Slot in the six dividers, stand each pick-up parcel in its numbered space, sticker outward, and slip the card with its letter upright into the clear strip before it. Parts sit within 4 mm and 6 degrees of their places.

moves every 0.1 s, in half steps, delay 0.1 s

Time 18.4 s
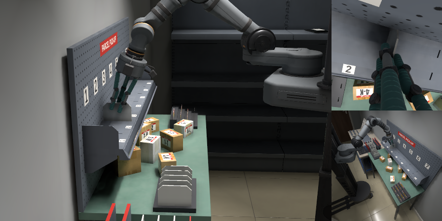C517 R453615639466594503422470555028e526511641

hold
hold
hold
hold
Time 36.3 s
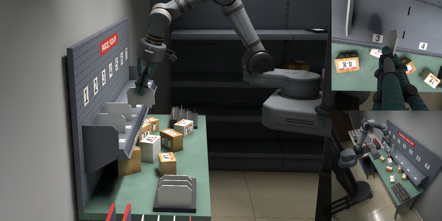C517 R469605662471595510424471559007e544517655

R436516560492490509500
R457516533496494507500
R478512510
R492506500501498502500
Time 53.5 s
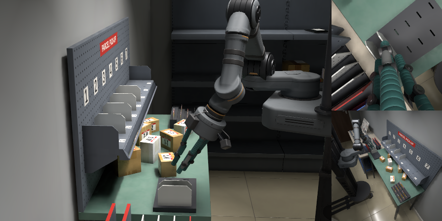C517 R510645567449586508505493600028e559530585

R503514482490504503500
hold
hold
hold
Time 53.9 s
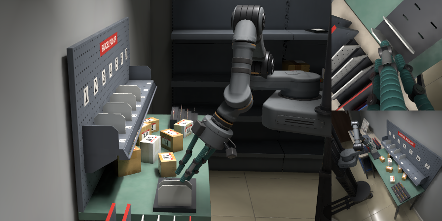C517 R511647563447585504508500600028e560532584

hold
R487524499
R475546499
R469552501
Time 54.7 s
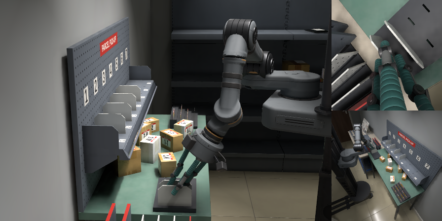C517 R504659563447585505508499600028e553544582

hold
R500500500
R500500500501500502472
R500500500
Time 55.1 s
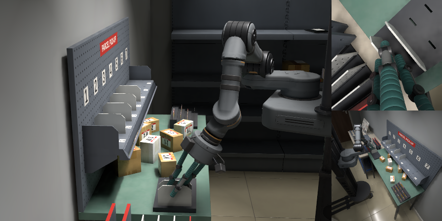C517 R504660563447585504507500600028e554544582

hold
hold
hold
hold
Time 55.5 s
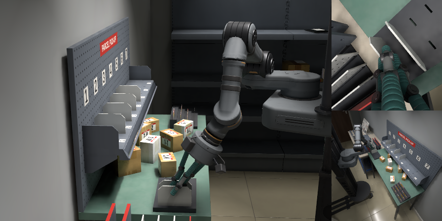C517 R504660563446584504507499600009e554544582

hold
hold
hold
R500500500
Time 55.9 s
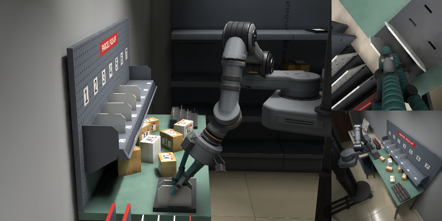C517 R504660563446584505507499600007e554544582

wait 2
R500488500
R500474500
R497454497498500499500
R493434496494502500500
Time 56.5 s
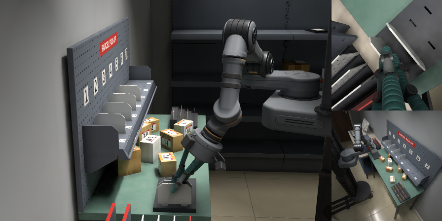C517 R504656563446584504507500600007e554540584

R485412504491504498500e502424537
R474396518491506498500e503414553
R473402549497506497500e503424570
R474418584505508495500
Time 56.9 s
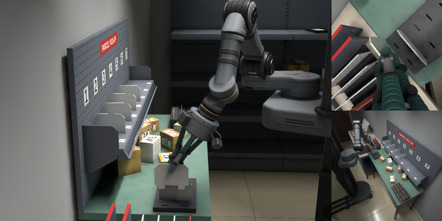C517 R500636566448585500510506599007e555523596

R478438610510508493500
R481454622516508489500
R483464628517508487500
R487472629515510485500
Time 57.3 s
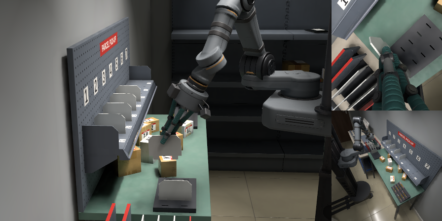C517 R496623590454588509515498599007e556513613

R489474630513508486500
R490476632512508484500
R490476632510508485500
R491478629507506488500
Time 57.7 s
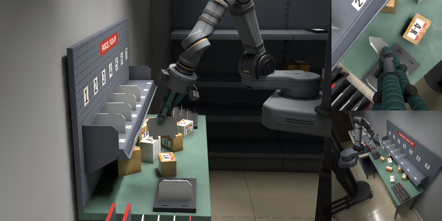C517 R494618618466592519520487597007e556510628

R491478629505504488500
R493478629505504488500
R495478628503506489500
R495480628501504489500
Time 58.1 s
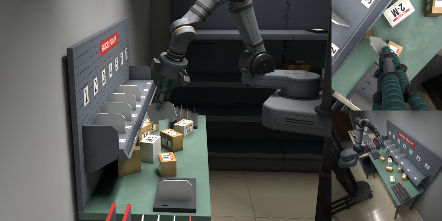C517 R493613646475594523523483596007e557509643

R497480628500502492500
R498478630498502494500
R498478630499502496500
R497480628497502497500
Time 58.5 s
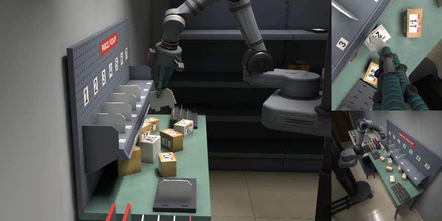C517 R492608674482596521524483596007e557510657

R493480627496500501500
R489480628497498503500
R478480625496496509500
R462482621496494514500
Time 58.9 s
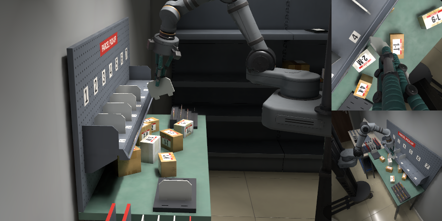C517 R490604702481597518524487596007e556514673

R446488615495490520500
R432496611495486526500
R423506603496484530500
R419516596496484530500
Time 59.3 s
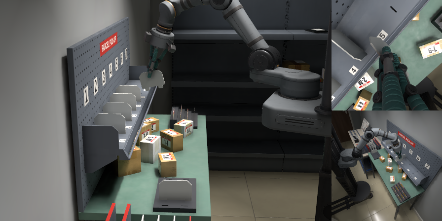C517 R478602727466594510518495598007e551525691

R426526577498486528500
R439528555499488525500
R457522531501492516500
R476512511500496508500
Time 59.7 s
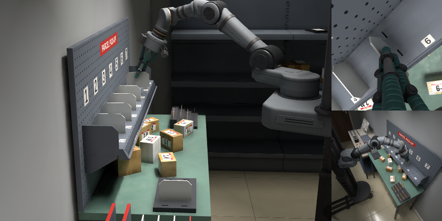C517 R463607742449586504508501600007e546539704

R487506498
hold
hold
hold
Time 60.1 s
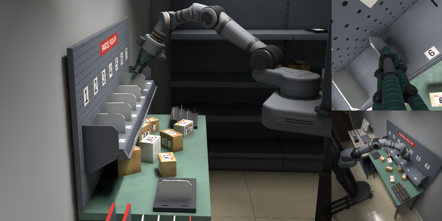C517 R461609743447585503507501600007e546540704

hold
R498504499
R496508499
R493510498
R496510499
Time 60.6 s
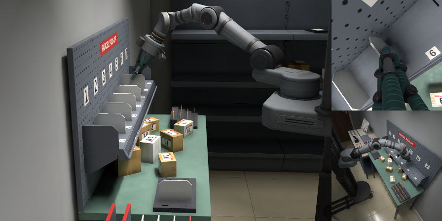C517 R461610742447585503507501600007e545541704

R498512499
R500512500501500502500
R500512500
R500510500
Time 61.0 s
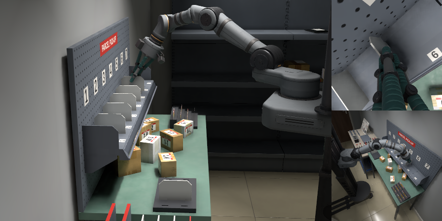C517 R460612742447585503507500600007e545541704

R500512500
R500510500
hold
hold
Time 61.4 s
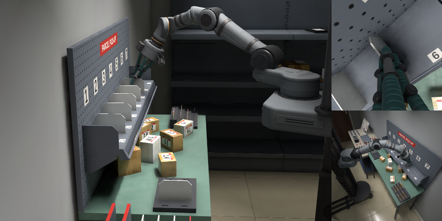C517 R460614742447585503507500600007e545542704

hold
R499502498500500500521
hold
hold
R500500500
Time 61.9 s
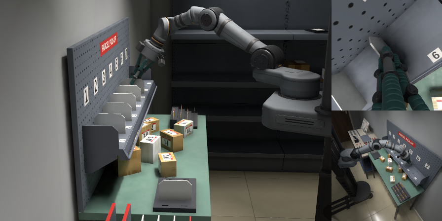C517 R460615742447585503507500600015e545542704

hold
hold
hold
hold
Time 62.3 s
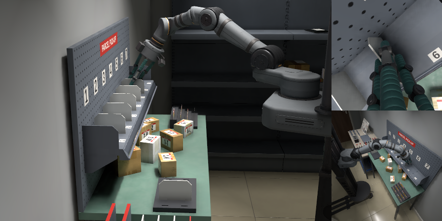C517 R460614742447585503507500600028e545541704

hold
R521468500
R540438495499500498500
R548438480506498492500
R544460458512492484500
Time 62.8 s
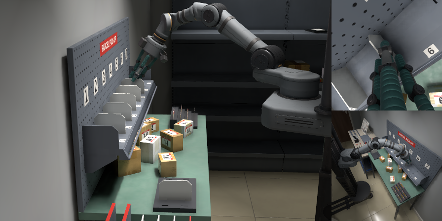C517 R466606742448585504507500600028e551532701

R539486426518488474500
R543504402522484467500
R548516384523480464500
R550522377525480464500
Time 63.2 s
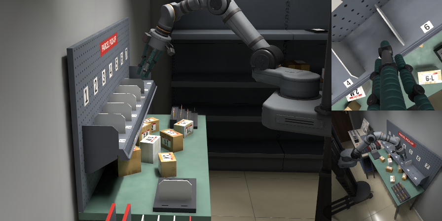C517 R476604725463592512495485599028e552521685

R546530377526478468500
R541536376525478470500
R539538376525476472500
R536540377526476476500e482496416
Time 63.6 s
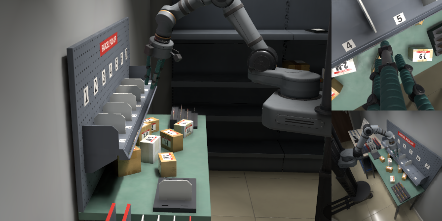C517 R486610698481595526474470592028e551515665

R535542376527474480500
R535542376528472482500
R534540378527470486500
R536542377526470490500
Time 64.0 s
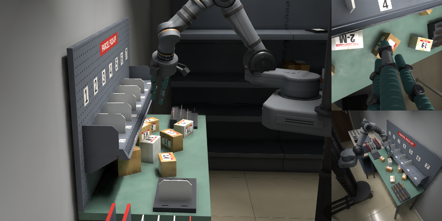C517 R493619672487589543452456576028e547516645

R538540379526468495500
R539538381527466499500
R539538381525464501500
R541540380526462503500
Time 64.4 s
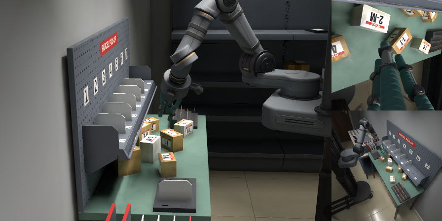C517 R501627646476579556434444550028e546521619

R541538382525460507500
R542538380522456510500
R543536382518454513500
R545536381517452516500
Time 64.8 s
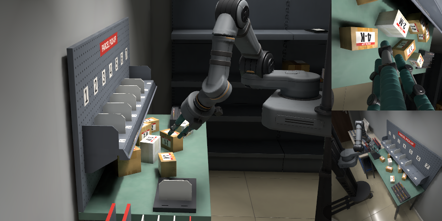C517 R509635619451565558428432516028e556533588

R547538380515448516500
R547538380513446517500
R549540380513442517500
R546542385511440518500
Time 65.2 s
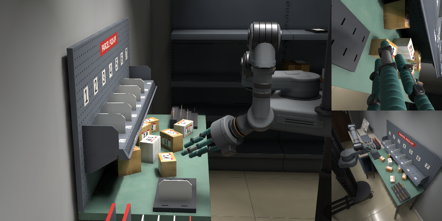C517 R519644592423550540440423479028e580551565

R538540400509444516500
R531536420508452514500
R515528452505468509500
R502518479501484502500
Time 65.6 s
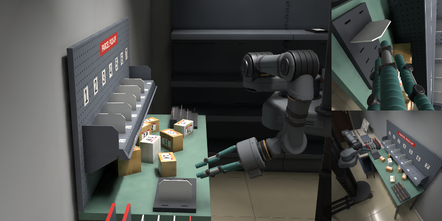C517 R527652572408537509463419454028e598567560

R496508495
hold
R501500502500500500500
hold
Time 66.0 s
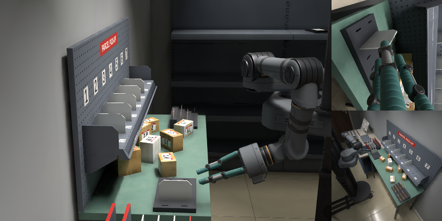C517 R527653571407537506465419453028e598568560

R496502501
R480512502
R462522505
R455522504
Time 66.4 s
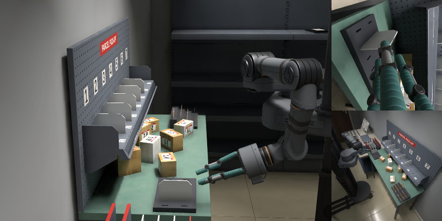C517 R524655571407537506465419453028e593571560

R457518504500500500500
R459516503
R463516502
R471512502
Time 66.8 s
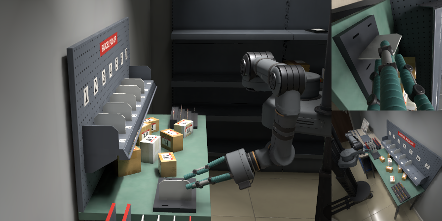C517 R515659572407537507465419453028e583575561

R485506500
R496502499
hold
hold
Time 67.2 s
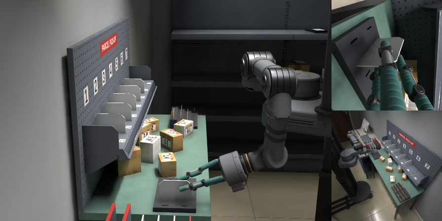C517 R512661572407537506465419453028e581575561

R501500502500500500472
hold
R500500500
hold
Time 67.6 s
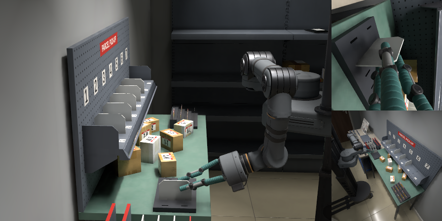C517 R512661572407537506465419453015e581575561

hold
hold
hold
hold
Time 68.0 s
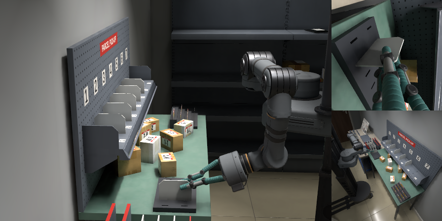C517 R512661572407537506465419453007e581575561

hold
hold
R500488500
R499476502
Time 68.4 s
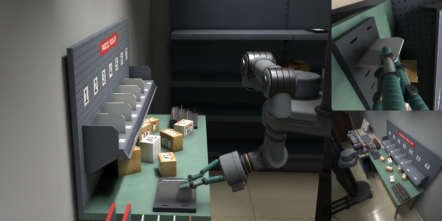C517 R512660572407537506465419453007e581574561

R498464509494508502500
R497458520488520503500
R492462538479536506500
R489468557469552509500
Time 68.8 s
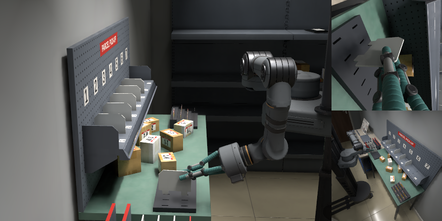C517 R511651577408536516460415466007e579566563

R487470579462564511500
R487468591458572512500
R487468601458576514500
R490470603461576515500
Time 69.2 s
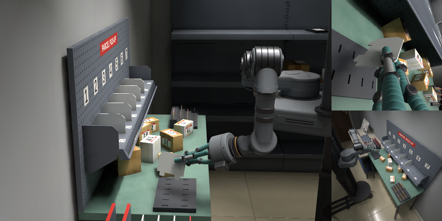C517 R508645596423539551464408515007e567558568

R491472600463576515500
R493474600463578515500
R494474602465578514500
R494474602465578516500
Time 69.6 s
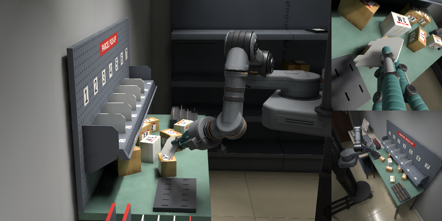C517 R507639618456550574495416554007e550548584

R494476602466578518500
R495478599466576518500
R497476597466576518500
R497476597466576518500
